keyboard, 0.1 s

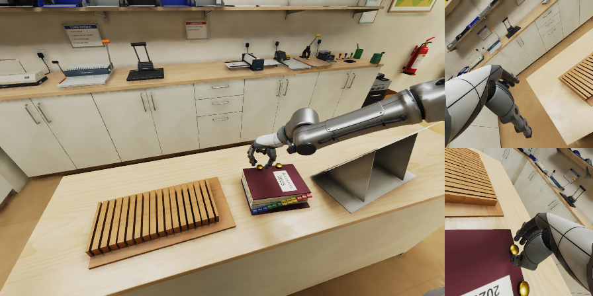R 148 491 527, 0 100 0, -86 0 52, 32, tips 15 27 134, 26 75 135, 7 75 135, -11 43 71. L -566 208 176, 0 100 0, 21 0 -98, 104, tips 9 10 133, 25 -112 135, 6 -113 135, -11 -113 131. Base. Head -12 38. Camera 586, 0 62 79, 100 0 0

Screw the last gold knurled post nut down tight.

R> q4 x1
